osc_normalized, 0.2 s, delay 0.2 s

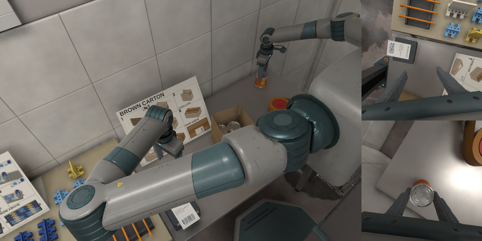R 687 -368 64, 0 0 -100, -46 89 0, 64. L 384 402 243, 0 0 -100, 94 35 0, 88. Base. Camera -115 561 1077, 59 -27 -76, -52 -85 -10

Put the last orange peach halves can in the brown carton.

[-0.004, 0.013, 0.305, 0.000, 0.000, 0.000, 0.15, 0.000, 0.000, 0.000, 0.000, 0.000, 0.000, -0.37, 0.000, 0.000, 0.000]
